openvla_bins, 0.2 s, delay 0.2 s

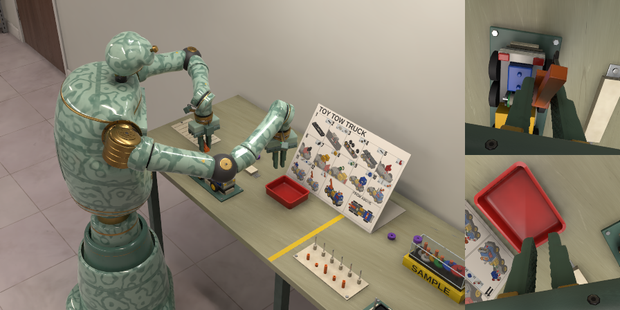R 163 32 2113, 1 82 58, -95 19 -26, 14. L -105 -31 2285, 1 81 59, 83 -33 45, 19. Base. Camera 1410, 0 -81 -58

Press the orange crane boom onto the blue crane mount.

128 128 128 128 128 128 33 126 131 126 129 126 127 1 128 128 128
